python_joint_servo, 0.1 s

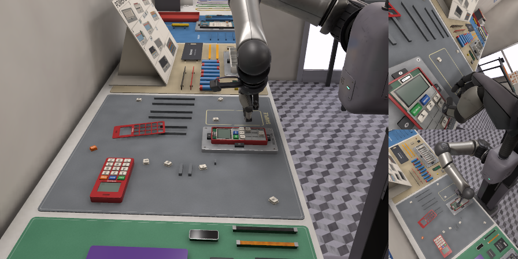R joints 111 19 68 119 108 98 0, 333 -30 43, -10 11 -99, 1 -99 -11, 6, tips 14 26 91, 15 53 92, 6 36 62, -8 34 55. Torso joints 725. Base. Camera 417 764 473, 5 -86 -50, -100 -6 -1
arm.servo_j([1.941, 0.336, 1.183, 2.083, 1.879, 1.716, 0.005])
arm.gripper.move(0.006)
arm.move_thumb(0.014, 0.026, 0.091)
arm.move_index(0.015, 0.053, 0.092)
arm.move_middle(0.006, 0.036, 0.062)
arm.move_ring(-0.008, 0.034, 0.055)
torso.move(0.725)
base.move(0.000, 0.000, 0.000)

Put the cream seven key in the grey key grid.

arm.servo_j([2.006, 0.414, 1.073, 2.085, 1.721, 1.719, -0.173])
arm.gripper.move(0.007)
arm.move_thumb(0.014, 0.025, 0.091)
arm.move_index(0.014, 0.053, 0.092)
arm.move_middle(0.005, 0.036, 0.062)
